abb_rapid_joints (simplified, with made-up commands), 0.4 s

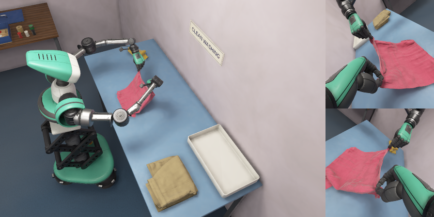R joints 96 32 -68 62 108 -85 -55, 609 -126 1003, 0 0 -100, 8 100 0, 0, tips 14 43 122, 16 55 124, 6 45 62, -10 43 56, -22 42 51. L joints 109 34 -92 61 127 -76 -59, 611 129 1003, 0 0 -100, -9 100 0, 0, tips 10 -45 121, 17 -52 124, 6 -45 63, -10 -43 56, -22 -41 51. Torso joints 207. Base. Camera 141 -1274 2320, 28 57 -77, 91 -42 2
T_ROB_R: MoveAbsJ [96.0,32.0,-68.4,62.1,108.1,-84.7,-54.7], v10, fine, tool0;
T_ROB_R: g_MoveTo 0.0;
T_ROB_R: Set_thumb [14.5,43.4,122.1];
T_ROB_R: Set_index [16.5,54.8,124.2];
T_ROB_R: Set_middle [6.3,45.2,62.3];
T_ROB_R: Set_ring [-10.1,43.4,55.7];
T_ROB_R: Set_little [-22.3,41.6,50.6];
T_ROB_L: MoveAbsJ [108.8,33.9,-92.4,61.5,126.8,-75.8,-59.4], v10, fine, tool0;
T_ROB_L: g_MoveTo 0.0;
T_ROB_L: Set_thumb [9.9,-45.3,121.2];
T_ROB_L: Set_index [17.0,-52.0,123.8];
T_ROB_L: Set_middle [6.1,-44.5,62.9];
T_ROB_L: Set_ring [-9.8,-42.5,56.0];
T_ROB_L: Set_little [-21.6,-41.4,51.1];
Set_torso [206.9];
Set_base [0.0,0.0,0.0];

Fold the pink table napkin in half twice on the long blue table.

T_ROB_R: MoveAbsJ [96.0,32.1,-68.4,62.3,108.2,-84.7,-54.6], v150, fine, tool0;
T_ROB_R: Set_thumb [19.8,70.2,107.4];
T_ROB_R: Set_index [22.3,26.2,108.1];
T_ROB_R: Set_middle [6.2,45.3,62.2];
T_ROB_R: Set_ring [-10.1,43.5,55.5];
T_ROB_R: Set_little [-22.0,41.6,50.5];
T_ROB_L: MoveAbsJ [108.9,34.0,-92.4,61.7,126.8,-75.8,-59.3], v150, fine, tool0;
T_ROB_L: Set_thumb [19.0,-71.1,107.7];
T_ROB_L: Set_index [22.7,-24.7,107.9];
T_ROB_L: Set_middle [6.1,-44.6,63.0];
T_ROB_L: Set_ring [-10.0,-42.2,56.1];
T_ROB_L: Set_little [-21.3,-41.4,51.2];
Set_base [56.9,0.0,0.0];
